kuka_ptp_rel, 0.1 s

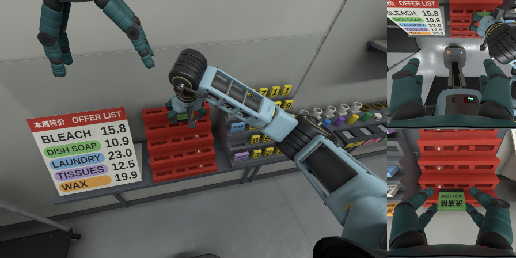R joints 63 21 -55 100 -134 106 148, 539 -72 1055, 38 -1 -92, 0 100 -1, 63, tips 19 -39 131, 19 39 131, -19 35 131, -19 -34 131. L joints 153 15 -123 77 -31 98 -41, 418 69 1319, 0 0 -100, 0 -100 0, 112, tips 19 66 131, 19 -66 131, -19 -66 131, -19 66 131. Torso joints 752. Base. Head -11 49. Camera 131 -16 1450, 65 -13 -75, -20 -98 0

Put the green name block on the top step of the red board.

R: PTP_REL {A1 2.43, A2 -4.30, A3 -0.72, A4 -5.63, A5 -0.35, A6 -0.71, A7 -0.31}
R: GRIP(63.0)
